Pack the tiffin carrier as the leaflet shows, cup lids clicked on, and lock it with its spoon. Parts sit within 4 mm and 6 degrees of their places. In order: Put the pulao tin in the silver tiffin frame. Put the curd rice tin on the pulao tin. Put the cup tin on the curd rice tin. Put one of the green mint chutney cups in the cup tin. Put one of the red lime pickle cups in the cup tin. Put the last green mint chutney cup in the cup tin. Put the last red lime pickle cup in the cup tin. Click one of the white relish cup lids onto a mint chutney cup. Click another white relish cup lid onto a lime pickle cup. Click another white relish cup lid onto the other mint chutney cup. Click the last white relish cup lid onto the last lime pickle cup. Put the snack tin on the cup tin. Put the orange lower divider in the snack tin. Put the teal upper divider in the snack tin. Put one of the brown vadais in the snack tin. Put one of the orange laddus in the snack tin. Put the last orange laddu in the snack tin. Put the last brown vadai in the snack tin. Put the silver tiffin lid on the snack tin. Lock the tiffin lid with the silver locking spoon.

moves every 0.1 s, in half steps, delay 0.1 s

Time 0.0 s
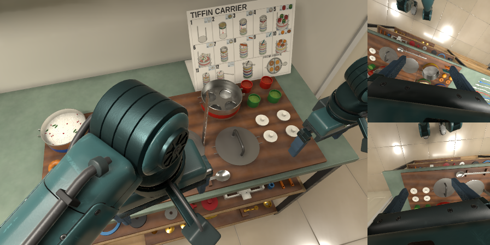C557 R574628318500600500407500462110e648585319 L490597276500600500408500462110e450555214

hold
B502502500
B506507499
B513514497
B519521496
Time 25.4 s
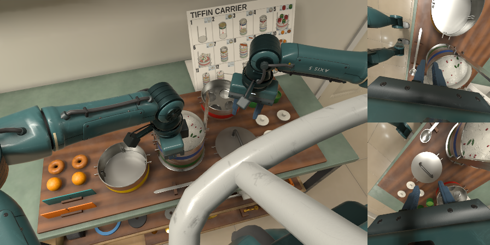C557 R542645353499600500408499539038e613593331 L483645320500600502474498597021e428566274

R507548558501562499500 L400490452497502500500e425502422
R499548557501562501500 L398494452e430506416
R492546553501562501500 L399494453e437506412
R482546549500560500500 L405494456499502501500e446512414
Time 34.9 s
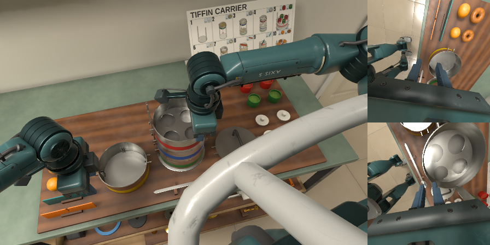C557 R512634330495600502498498600018e593577335 L440642300500600501477499597036e403572236

R585538565500550511540
R571550579502546510538e583528481
R564554584503544508500
R560556585503544508500
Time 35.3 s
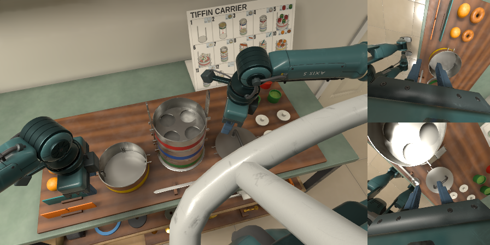C557 R530642345488599506534498594050e612584331 L440642300500600501477499597036e403572236

R560556588503542508500
R560558588506542508500
R557556588507542507500
R557556588507542507500
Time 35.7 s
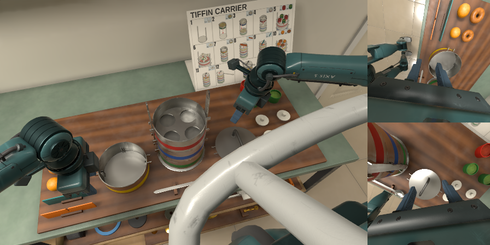C557 R543655363485598513562499579066e620591328 L440642300500600501477499597036e403572236

R559556590507542507500
R559552587507542507500e507518498
R554550583509540505500e501514499
R545542569509532505500
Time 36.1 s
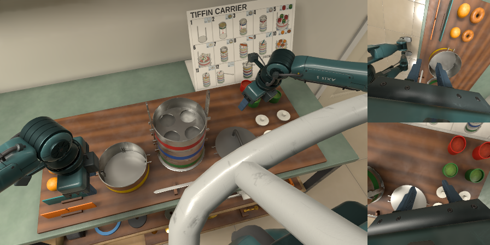C557 R556666382486596522583499555066e621595327 L440642300500600501477499597036e403572236

R533534555507526504500
R526524540504520501500
R517516526503512500500
R509508514503506500500
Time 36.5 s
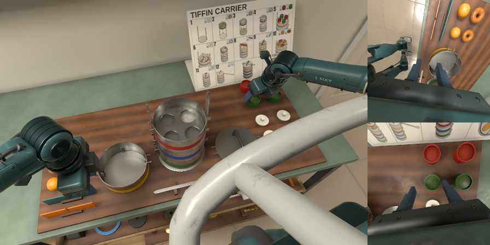C557 R563673393489595528592499539066e620598328 L440642300500600501477499597036e403572236

hold
hold
hold
hold
R499514499
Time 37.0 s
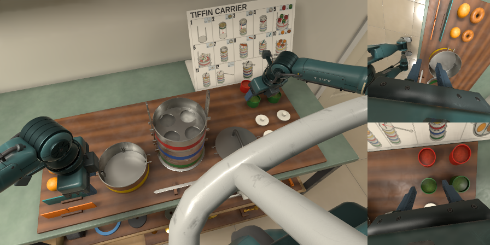C557 R564674394489595530593499538066e620599328 L440642300500600501477499597036e403572236

R497528497501500501491
R500532497
R501526499500500500474
R500516500
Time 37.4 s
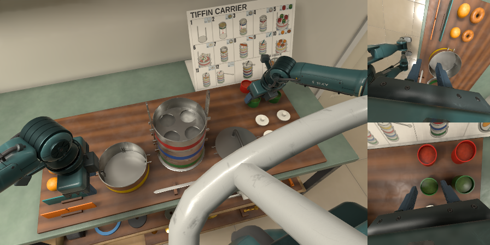C557 R564679394488595530593499538052e619601328 L440642300500600501477499597036e403572236

hold
hold
R499498499
R494482497500498500492
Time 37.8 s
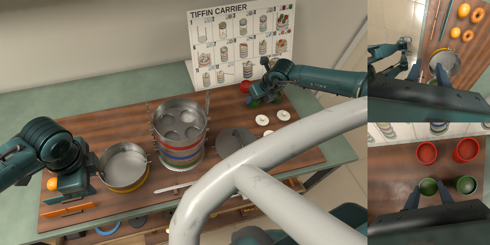C557 R564680394489595530592499538044e619601328 L440642300500600501477499597036e403572236

R486458495500496500500
R464434486500492500500
R441420475500488500500
R422418469500484500500e478462512 Le499500499
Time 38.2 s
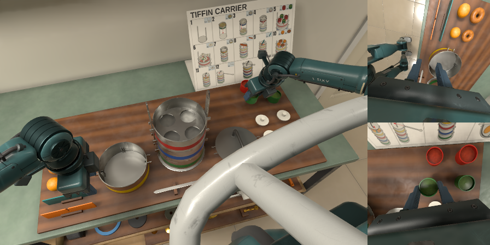C557 R556668391487595530590499543044e619597328 L440642300500600501477499597036e403572236

R412420465500482500500
R407422463499480499500
R405422461499480499500
R404422463499480501500
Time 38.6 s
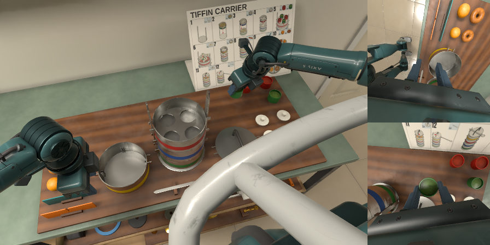C557 R537650383483595527583499556044e610589332 L440642300500600501477499597036e403572236

R407426463499480501500
R406426460500478500500
R406430457500478500500e437462510
R403438446500478500500
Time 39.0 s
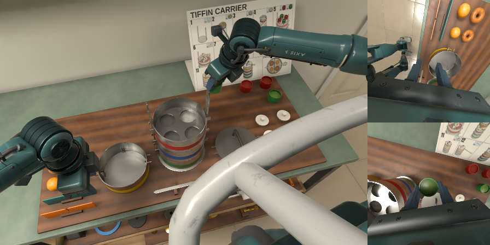C557 R516635374479595524573499568044e597582335 L440642300500600501477499597036e403572236

R406452437500476500500
R407472430500476500500
R411492429500476500500
R422508437500480500500
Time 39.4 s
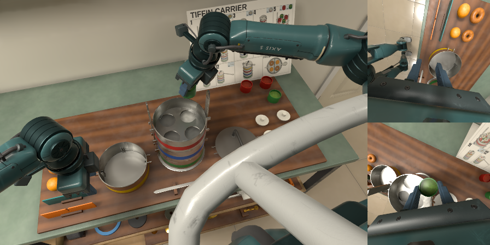C557 R496628360476595520560498580044e582578335 L440642300500600501477499597036e403572236

R437514447499484501500
R456514462499488501500
R472512477500492500500
R487506488
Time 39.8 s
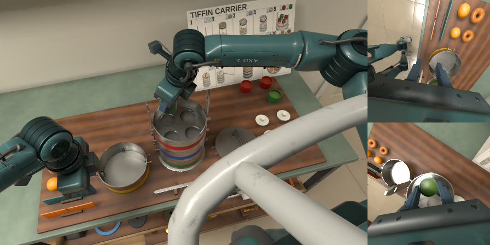C557 R486631351474595517552499585044e574579335 L440642300500600501477499597036e403572236

R496502496
hold
hold
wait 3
R500512500500500503500
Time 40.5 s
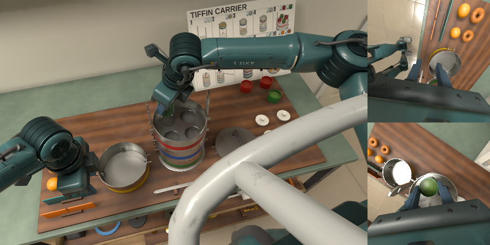C557 R485631351474595517552499585044e574579335 L440642300500600501477499597036e403572236

R499526501
R500540503
R501546501
R500542500
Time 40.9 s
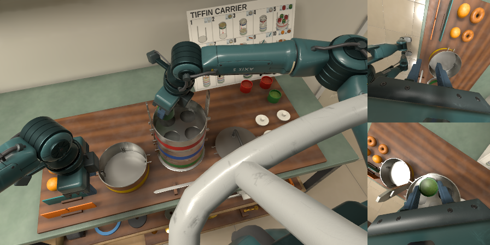C557 R485639351473595517552499585044e574583336 L440642300500600501477499597036e403572236

R500536500e499512501
R500528500e497504500
R500524500e500506500
R500518500
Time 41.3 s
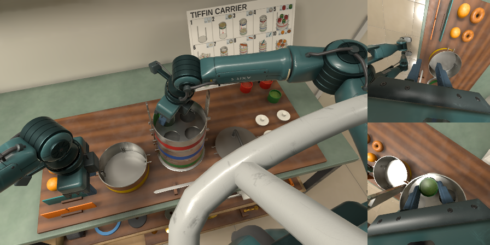C557 R485645351473595517552499585044e574585336 L440642300500600501477499597036e403572236

R500514500
R500508500
hold
hold
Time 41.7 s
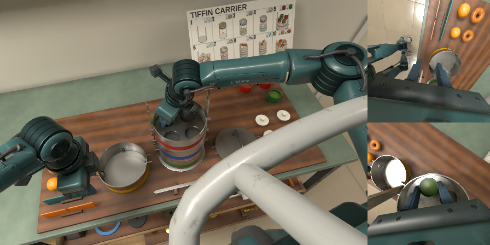C557 R485647351473595518552499585044e574586336 L440642300500600501477499597036e403572236

R500502500499500501510
R500502500499500501508
hold
hold
R500490500
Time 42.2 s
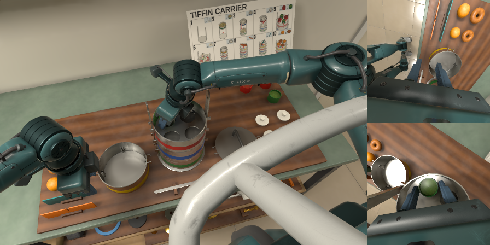C557 R485647351472595517552500585052e574587336 L440642300500600501477499597036e403572236

R500472500
R500454500
R501446501501500499500
R509444514501506499500
